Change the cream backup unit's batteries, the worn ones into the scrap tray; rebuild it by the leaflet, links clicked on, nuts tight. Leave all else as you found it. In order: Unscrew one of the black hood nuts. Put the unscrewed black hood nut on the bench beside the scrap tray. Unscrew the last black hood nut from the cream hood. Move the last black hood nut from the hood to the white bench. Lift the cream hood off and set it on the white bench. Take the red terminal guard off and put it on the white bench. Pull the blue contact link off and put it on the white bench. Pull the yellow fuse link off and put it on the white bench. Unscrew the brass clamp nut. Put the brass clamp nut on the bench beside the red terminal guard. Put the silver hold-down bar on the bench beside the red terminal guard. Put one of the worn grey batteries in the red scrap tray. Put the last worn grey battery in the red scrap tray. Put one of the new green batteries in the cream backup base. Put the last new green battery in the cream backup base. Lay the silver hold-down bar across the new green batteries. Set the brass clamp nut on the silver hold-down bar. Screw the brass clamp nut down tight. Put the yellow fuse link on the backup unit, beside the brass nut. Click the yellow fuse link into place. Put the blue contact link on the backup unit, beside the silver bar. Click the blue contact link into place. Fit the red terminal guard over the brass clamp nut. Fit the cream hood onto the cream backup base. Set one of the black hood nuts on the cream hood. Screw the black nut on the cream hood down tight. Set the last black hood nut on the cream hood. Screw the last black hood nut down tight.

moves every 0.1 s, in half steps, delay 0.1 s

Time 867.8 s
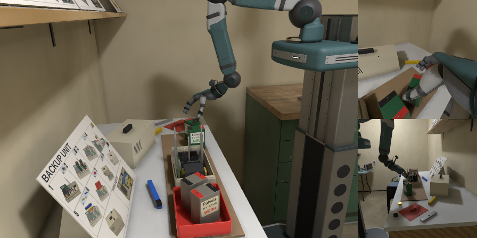C521 R509614562449579467446500584084t515497624i521596625m504596625e538486561

R502508508500502500500
hold
hold
hold
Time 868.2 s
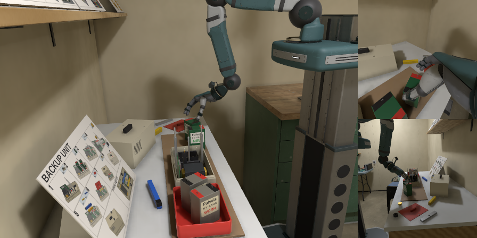C521 R509616564448579468447500585084t515497624i521596625m504596625e538489563

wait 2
R498510498
R498524496
R498534496
R498538498
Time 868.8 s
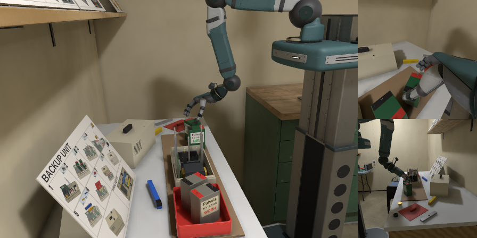C521 R508618564448579467447500585084t515497624i521596625m504596625e537491563

R500534500
R500528500
R500516502
hold
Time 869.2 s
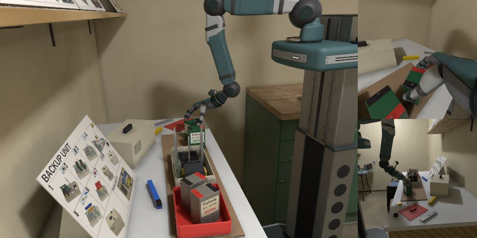C521 R508625563448579467447500585084t515497624i521596625m504596625e536499564

hold
hold
Rt500505500i500495500m500495500
hold
Rt500504500i500495500m500495500
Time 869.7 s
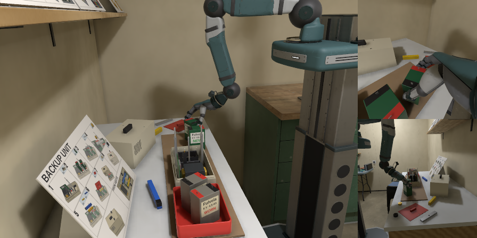C521 R508625564448579467447500585079t515500625i521593625m504594625e536499564

Rt500504500i500495500m500495500
Rt500504500i500495500m500495500
Rt500504500i500495500m500495500
Rt500504500i500499500m499500500
Rt500502500i500498500m500499500
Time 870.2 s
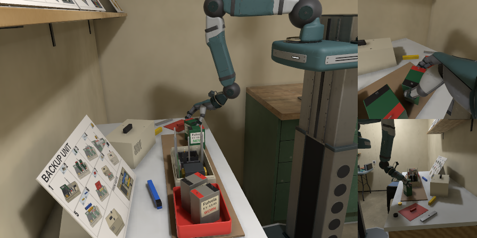C521 R508625564448579467447500585067t515506624i521587625m504588625e536499564

Rt500507500i500495500m500498500
Rt500512500i500491500m500495500
Rt500513500i500491500
Rt500514500i500490500m500494500
hold
Rm500494499
hold
R500500498502498498500
R498498498506494494500
R498498498510488488500
R498498498512484484500
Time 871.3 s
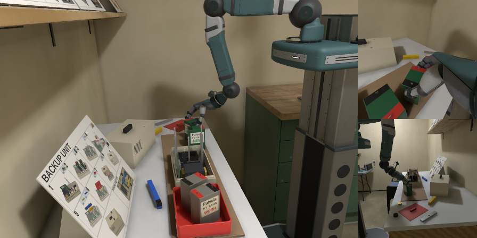C521 R508625564450580468446500584065t515506625i521586625m504587625e536498564

R496498498514482482500
R496498498516478480500
R496498496518474480500
R496498496518472480500
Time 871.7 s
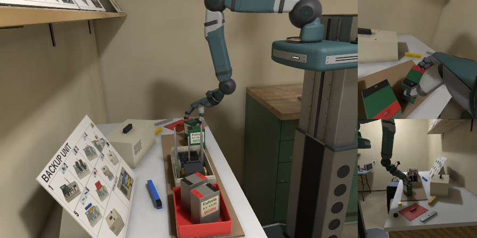C521 R508625564464589471436500577065t517506625i521586625m504586625e537493563

R496498494518472482500t496514499
R496500494518472484500
R496500494518472486500
R498500494518474488500
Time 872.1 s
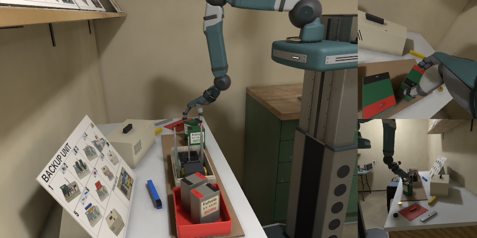C521 R508625564481596477423500563065t518506625i521587625m504586625e537488562

R498500494514476490500
R498502494512482492500t494514499m501496500
R498502496508488496500
hold
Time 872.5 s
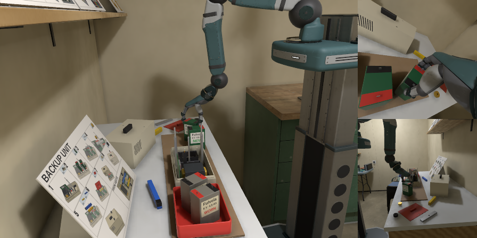C521 R508625564491598485414500551065t518506625i520587625m504586625e538486561

R500502496
hold
Rt493514499
hold
hold
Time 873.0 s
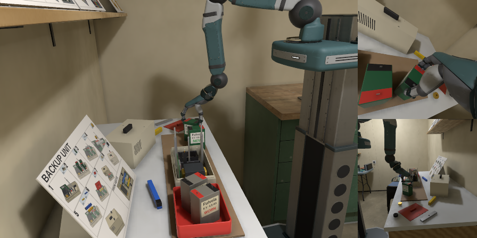C521 R508625564492599486413499549065t517506625i521587625m504586626e538486561

hold
R498502496502494498500
R498502496504492496500
R498502496506490496500
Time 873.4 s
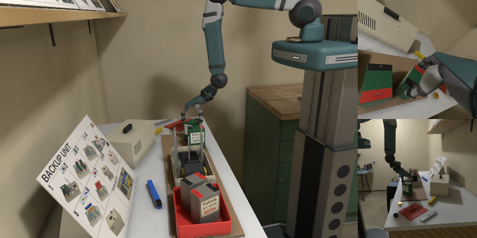C521 R508625564492599487412499548065t516506625i521587625m504586626e538486561

R498502496506490496500
hold
hold
hold
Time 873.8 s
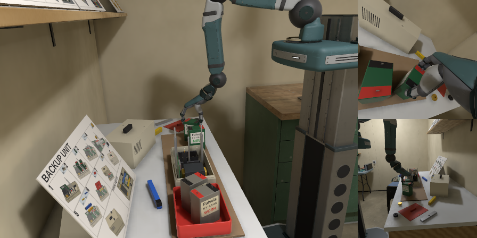C521 R508625564495599490410500543065t515506625i521587625m504587626e538485560

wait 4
Rt496522497i501484499m501492498
Rt497533495i500477498m501488498
Rt498534495
Rt498535494i500476497m500487498
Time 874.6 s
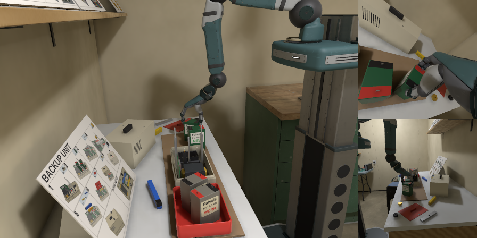C521 R508625564495599490410500543064t514507625i521586625m505586625e538485560

Rt499535494
hold
R500498496
R500482496
R500460496
R496426494500498500500t503535494
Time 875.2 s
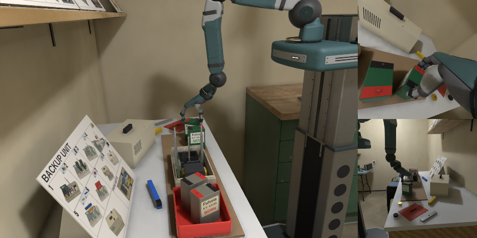C521 R508624563496599489410501543064t511507624i522585625m505586626e538484560

R496396490500496500500
R494380482500494500500t506535494
R491380472500492500500
R489386458500490500500
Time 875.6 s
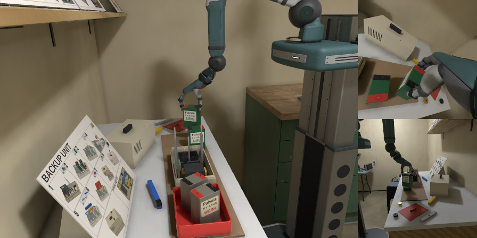C521 R507604560496599490408501540064t511507624i522585625m505586626e545467556

R485394444500486500500t506535494i498477497
R482406428500482500500
R480420414500478500500
R482436400498476500500
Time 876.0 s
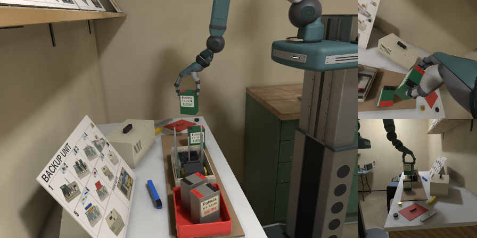C521 R504584549497599489405500530064t514507625i521586625m505586626e557449547

R484450390498474500500
R488464384498474500500
R491476380498472502500
R497488378498472502500
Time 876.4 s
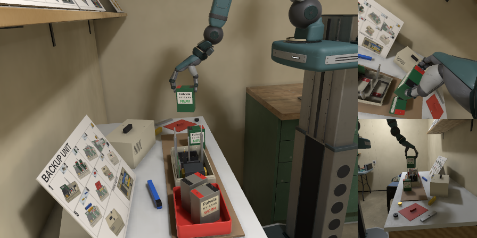C521 R501575527499599488401501512064t515507625i521586625m505586626e564442536

R501498378498472500500
R507514380498472500500
R512530384498474500500
R514556400498478500500
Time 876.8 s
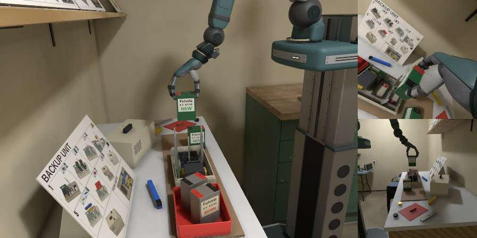C521 R502577504501599488400500493064t515507625i521586625m505586626e563443525

R512578420498482500500
R511600450
R505608476498494500500
R504606492
